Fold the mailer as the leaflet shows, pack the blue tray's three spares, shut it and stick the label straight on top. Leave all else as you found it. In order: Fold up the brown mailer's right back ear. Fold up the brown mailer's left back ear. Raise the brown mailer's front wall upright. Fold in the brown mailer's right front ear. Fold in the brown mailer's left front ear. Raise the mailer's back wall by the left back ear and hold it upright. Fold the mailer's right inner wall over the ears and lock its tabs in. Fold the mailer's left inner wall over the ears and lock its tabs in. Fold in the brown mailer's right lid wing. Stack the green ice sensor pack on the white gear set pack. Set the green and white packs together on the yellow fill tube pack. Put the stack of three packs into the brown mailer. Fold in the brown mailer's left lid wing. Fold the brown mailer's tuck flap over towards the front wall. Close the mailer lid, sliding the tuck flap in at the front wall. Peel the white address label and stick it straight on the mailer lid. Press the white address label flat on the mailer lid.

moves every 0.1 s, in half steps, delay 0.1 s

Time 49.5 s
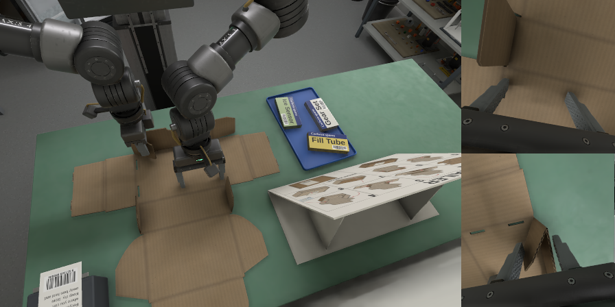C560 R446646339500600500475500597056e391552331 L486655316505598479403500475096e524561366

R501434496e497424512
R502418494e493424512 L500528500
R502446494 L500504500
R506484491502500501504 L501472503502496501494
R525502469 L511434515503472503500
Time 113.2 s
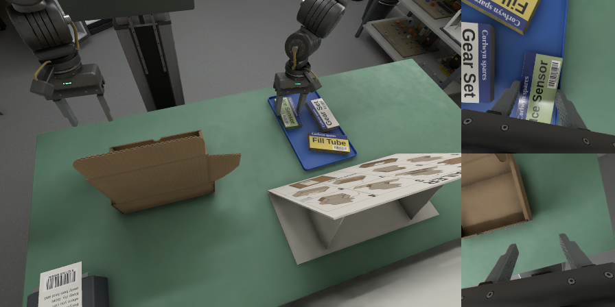C560 R421622340505597477403500477070e370522336 L552652376503597476401500485060e585557434

hold
L502502501501500498500
L502498501
L502490501
L506476500500496500500
L515460500500492500500
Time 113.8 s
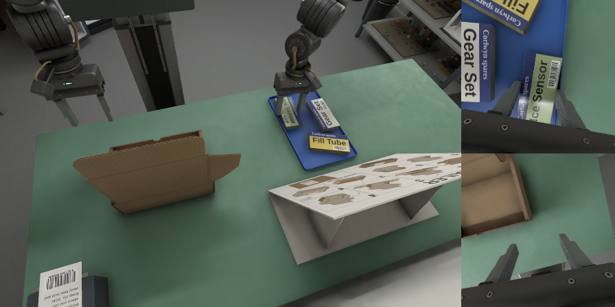C560 R422622340505597477403500477070e370523336 L552652376504597476401500484058e585557434

L533462498500488500500
L555480498500486500500
L552494499500490500500
L529498499
hold
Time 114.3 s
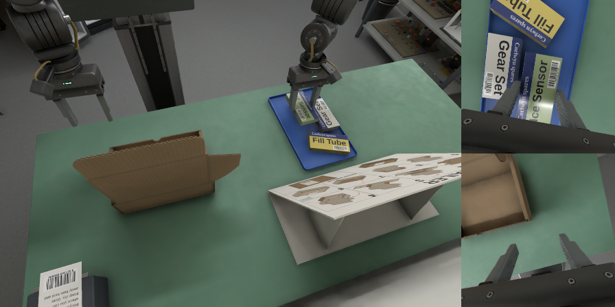C560 R422622340505597477403500477070e370522336 L562645376506597476403500475058e587555441

hold
hold
hold
L524502499500498500500
L548502498500496500500
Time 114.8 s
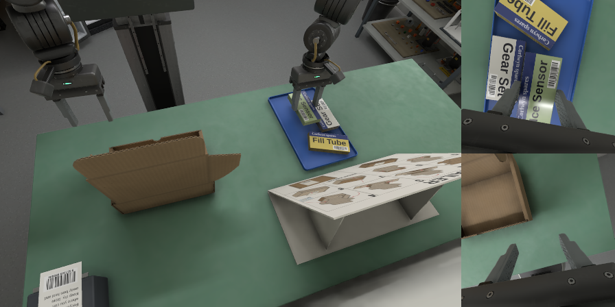C560 R421622340505597477403500477070e370522336 L563645376506597476403500475058e587555441

L556500499500494500500
L555502498
L551510497500496500500
L541518499500496500500
L523516501501496498500
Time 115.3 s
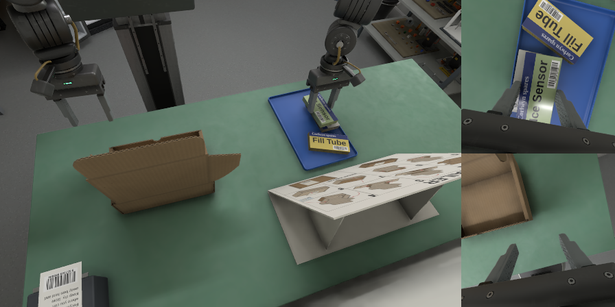C560 R422622340505597477403500477070e370522336 L577647375507597477404500470058e587557446

L506508500501498498512
L498502499
hold
hold
L500500500
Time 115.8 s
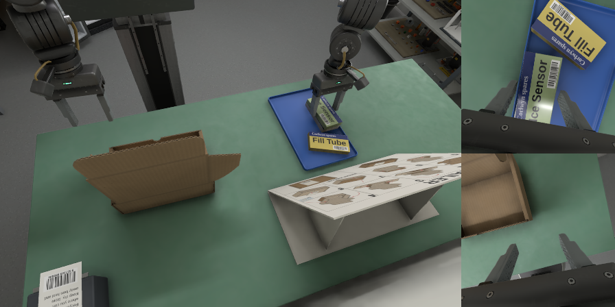C560 R422622340505597477403500477070e370522336 L579649375508597477405500469070e587558446

L500508500
L500516500
L500518500
L500512500499500502497
L500506500
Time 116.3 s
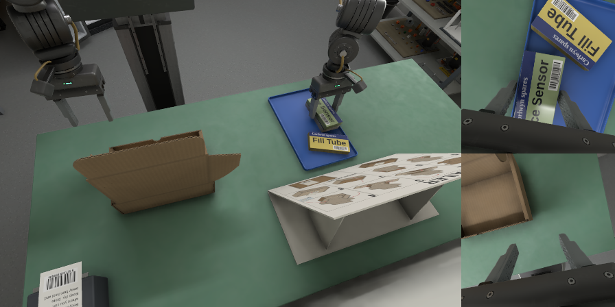C560 R422622340505597477403500477070e370522336 L579652375508597477405500469070e587559445

L499502502500500500500
hold
L498498499500500500497
hold
L500500500500500500497
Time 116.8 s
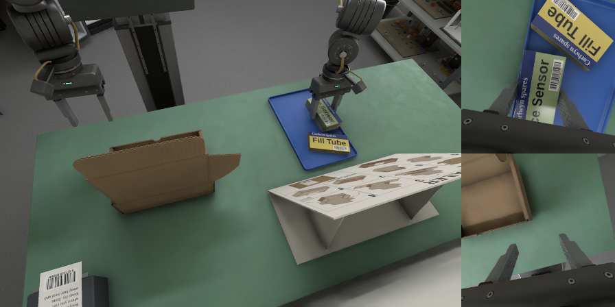C560 R422622340505597477403500477070e370522336 L579652375507597477405500469064e587559445

hold
L500500500500500500497
hold
L500498500500500500497
L500492500
